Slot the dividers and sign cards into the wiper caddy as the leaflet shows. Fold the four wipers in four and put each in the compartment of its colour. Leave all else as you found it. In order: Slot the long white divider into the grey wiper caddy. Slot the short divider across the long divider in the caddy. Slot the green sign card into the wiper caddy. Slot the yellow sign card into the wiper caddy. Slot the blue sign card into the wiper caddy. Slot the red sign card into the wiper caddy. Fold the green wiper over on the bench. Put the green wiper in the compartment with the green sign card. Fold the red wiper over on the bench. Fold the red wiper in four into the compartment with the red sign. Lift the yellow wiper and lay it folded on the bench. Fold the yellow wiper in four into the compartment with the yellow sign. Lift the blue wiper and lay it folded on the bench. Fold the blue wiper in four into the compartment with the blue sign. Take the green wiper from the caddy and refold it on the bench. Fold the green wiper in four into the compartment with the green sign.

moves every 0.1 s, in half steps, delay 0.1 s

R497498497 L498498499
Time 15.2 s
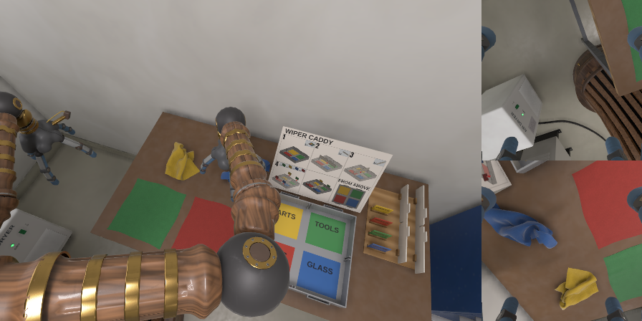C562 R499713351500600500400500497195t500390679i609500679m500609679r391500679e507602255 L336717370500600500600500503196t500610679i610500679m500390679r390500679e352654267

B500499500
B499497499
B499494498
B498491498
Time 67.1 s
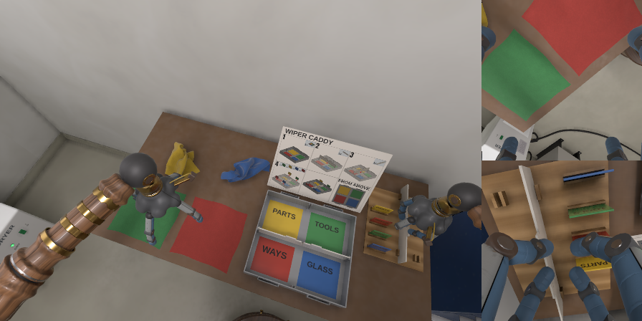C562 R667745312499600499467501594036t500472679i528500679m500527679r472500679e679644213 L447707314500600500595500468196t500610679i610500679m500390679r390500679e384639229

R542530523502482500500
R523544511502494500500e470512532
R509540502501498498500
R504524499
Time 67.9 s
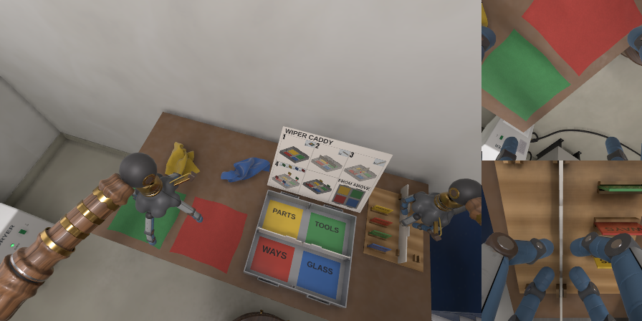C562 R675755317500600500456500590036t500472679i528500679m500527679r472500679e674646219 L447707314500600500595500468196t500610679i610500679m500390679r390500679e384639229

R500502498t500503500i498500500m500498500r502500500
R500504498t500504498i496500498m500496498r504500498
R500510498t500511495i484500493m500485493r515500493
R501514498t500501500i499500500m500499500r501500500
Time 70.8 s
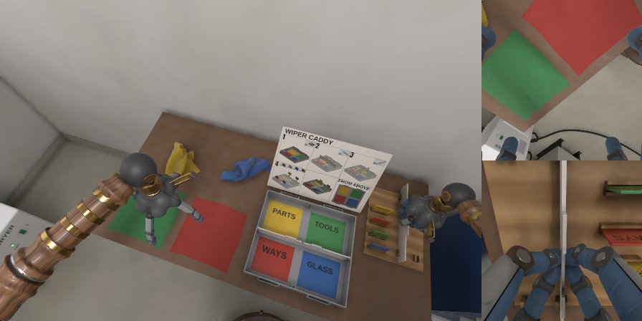C562 R675763317500600500456500590003t500490678i512502679m502512678r490500677e669650221 L447707314500600500595500468196t500610679i610500679m500390679r390500679e384639229

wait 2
R500492498
R500486498
R501478496
R501470496
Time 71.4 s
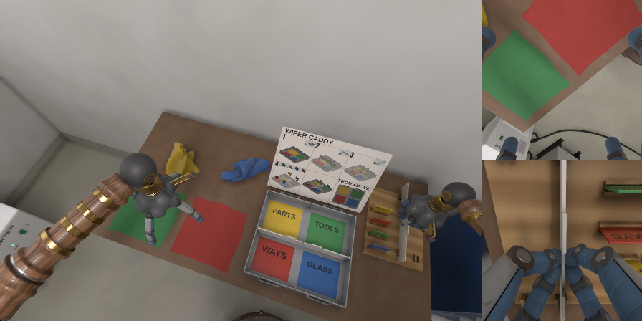C562 R675761317500600500456500590003t500490678i512502679m502512678r490500677e671649220 L447707314500600500595500468196t500610679i610500679m500390679r390500679e384639229

R501460498500502502500
R503456497e515478501
R501456498i460495467e514474499
R499456496
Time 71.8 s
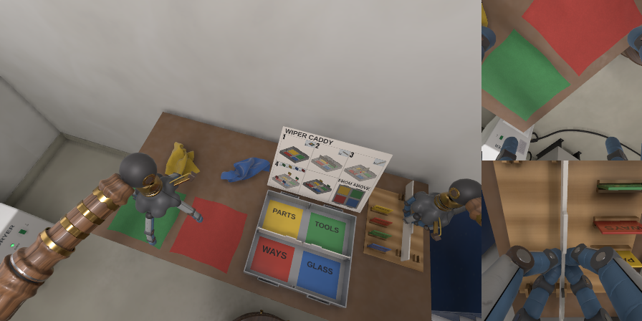C562 R675752317500600500457500590003t500490678i512502679m501512678r490500677e675645218 L447707314500600500595500468196t500610679i610500679m500390679r390500679e384640229

R501456496
R501458496
R501462498
R501466498
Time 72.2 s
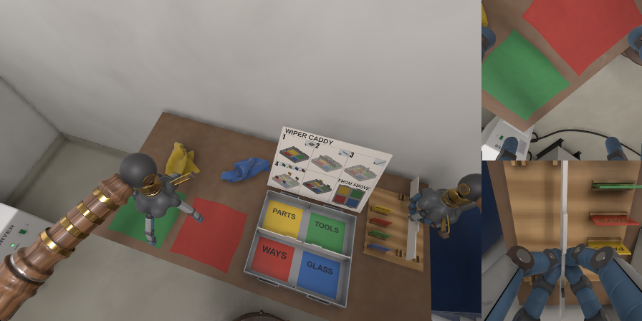C562 R675743317500600500457500590003t500490678i512502679m501512678r490500677e679641216 L447707314500600500595500468196t500610679i610500679m500390679r390500679e384640229

R501476498t501528480m497461469r535502472
R501486498
R501492496
hold
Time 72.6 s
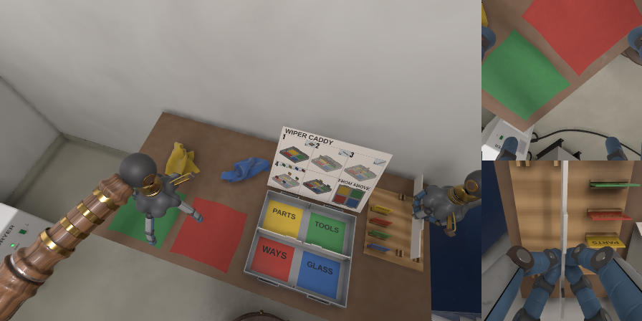C562 R675739317500600500457500590002t500490678i512502678m501512678r490500677e680640216 L447707314500600500595500468196t500610679i610500679m500390679r390500679e384640229

hold
Rt501528480i460494467m497461468r535503472
hold
R496498493
R490498484t501528480i460493467
R481498472t501528480e511500485
